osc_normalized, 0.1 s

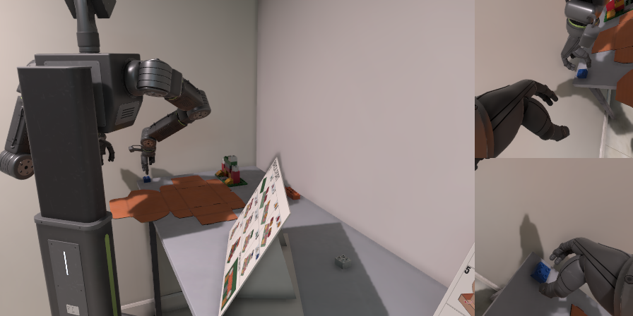R 472 88 58, 0 0 -100, 80 60 0, 44, tips 13 10 104, 20 67 105, 6 67 105, -8 34 55, -18 33 49. L 342 200 133, 0 0 -100, -100 0 0, 49, tips 13 -8 104, 20 -70 106, 5 -70 105, -8 -34 55, -18 -33 50. Base. Camera -952 -772 570, 92 27 -27, 28 -96 0

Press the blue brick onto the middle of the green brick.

[0.000, 0.000, 0.000, 0.000, 0.000, 0.000, -0.09, 0.000, 0.000, 0.000, 0.000, 0.000, 0.000, 0.000, 0.000, 0.000, 0.000, 0.000, 0.000, 0.000, 0.000, 0.000, 0.000, 0.000, 0.000, 0.000, 0.000, 0.000, -0.22, 0.000, 0.000, 0.000, 0.000, 0.000, 0.000, 0.000, 0.000, 0.000, 0.000, 0.000, 0.000, 0.000, 0.000, 0.000, 0.000, 0.000, 0.000]
